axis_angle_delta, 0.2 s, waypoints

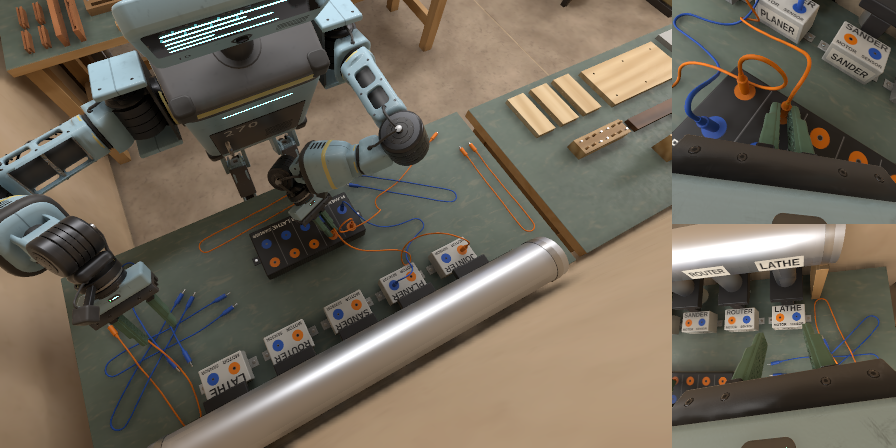R 529 -355 291, 61 10 -78, 16 -99 0, 46. L 418 60 69, 69 29 -66, 38 -93 -1, 11. Base. Camera 725 -94 935, -34 19 -92, 45 89 2

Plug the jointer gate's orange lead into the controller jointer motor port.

right position: 0.0 0.0 0.0
left position: -0.1 0.0 0.2; gripper: 0.0
base: 0.0 0.0 0.0
